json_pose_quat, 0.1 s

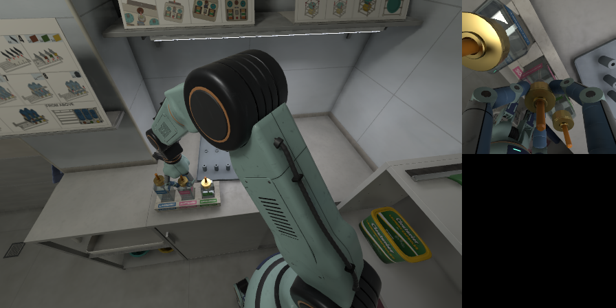R 454 227 962, -1 0 -100, 22 -98 0, 32, tips 0 -22 146, 21 12 146, -21 14 146. Base. Camera 41 181 1561, 61 -24 -76, -37 -93 0
{"arm": {"position": [0.454, 0.227, 0.962], "rotation": [0.002, 0.994, 0.110, -0.007], "gripper": 0.032, "thumb": [0.000, -0.022, 0.146], "index": [0.021, 0.012, 0.146], "middle": [-0.021, 0.014, 0.146]}, "base": [0.000, 0.000, 0.000]}

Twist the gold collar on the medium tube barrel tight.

{"arm": {"position": [0.454, 0.227, 0.955], "rotation": [0.002, 0.994, 0.108, -0.007], "gripper": 0.017, "thumb": [0.000, 0.009, 0.127], "index": [-0.017, -0.009, 0.116], "middle": [0.016, -0.010, 0.117]}}
